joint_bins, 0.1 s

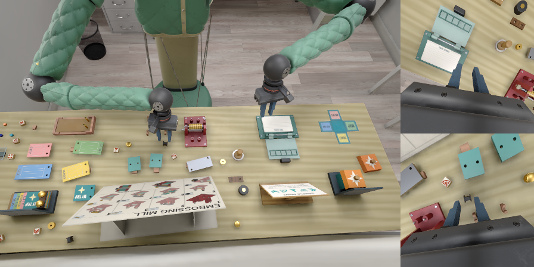R joints 56 35 -75 122 -136 98 86, 640 -47 852, 32 -4 -95, -13 -99 0, 32. L joints 51 76 -60 135 -119 85 70, 584 380 951, 30 8 -95, 21 -98 -1, 25. Torso joints 697. Base. Camera 1026 57 1722, -42 5 -91, 5 100 4

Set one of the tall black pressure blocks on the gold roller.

127 128 127 126 126 126 127 75 128 128 128 128 128 128 128 59 128 128 128 128
